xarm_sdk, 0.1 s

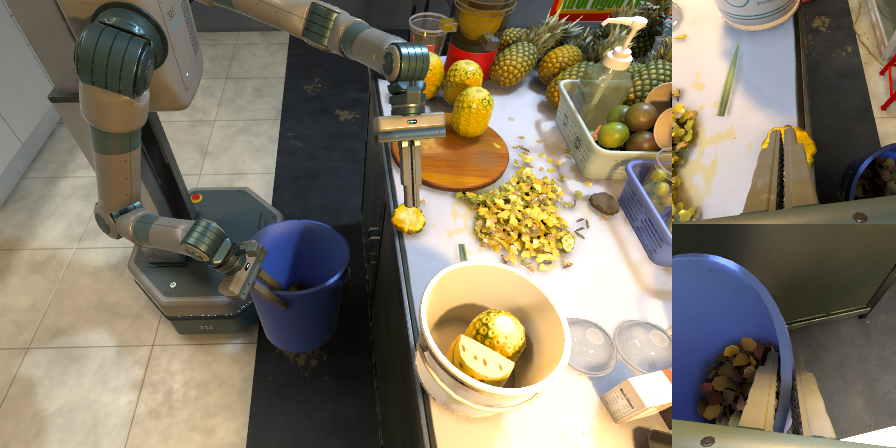R 339 -451 577, 57 -10 -82, -33 -94 -11, 13. L 616 -396 864, 6 -62 -79, -99 -10 0, 3. Camera 456 -951 1460, 1 64 -77, 100 -2 0
right.set_servo_cartesian([338.5, -450.7, 577.3, -172.1, -34.4, -23.8])
right.set_gripper_position(88)
left.set_servo_cartesian([616.3, -395.9, 863.8, 179.9, -38.2, -84.0])
left.set_gripper_position(18)

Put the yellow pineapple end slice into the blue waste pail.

right.set_servo_cartesian([338.3, -449.8, 580.0, -170.0, -34.3, -25.0])
right.set_gripper_position(0)
left.set_servo_cartesian([616.2, -397.0, 861.4, 179.9, -38.1, -82.9])
left.set_gripper_position(283)
